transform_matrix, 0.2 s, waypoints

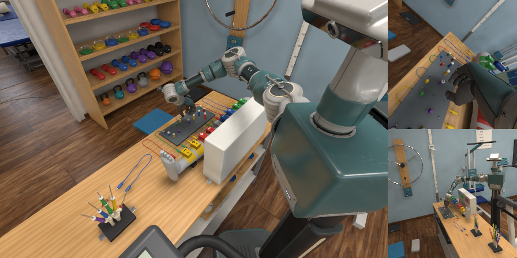R 339 -619 873, 0 0 -100, -68 -73 0, 22, tips 15 29 124, 21 65 125, 3 65 125, -13 66 122, -27 67 109. Base. Camera 340 265 1577, -4 -73 -68, -100 6 -1
matrix: 0.734 -0.679 0.001 0.339 -0.679 -0.734 0.001 -0.619 0.000 -0.001 -1.000 0.873; gripper: 0.022; thumb: 0.015 0.029 0.124; index: 0.021 0.065 0.125; middle: 0.003 0.065 0.125; ring: -0.013 0.066 0.122; little: -0.027 0.067 0.109
base: 0.000 0.000 0.000

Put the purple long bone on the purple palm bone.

matrix: 0.659 -0.752 0.000 0.323 -0.752 -0.659 0.002 -0.645 -0.001 -0.001 -1.000 0.848; thumb: 0.015 0.028 0.124; middle: 0.004 0.065 0.125; ring: -0.013 0.065 0.122; little: -0.027 0.068 0.109
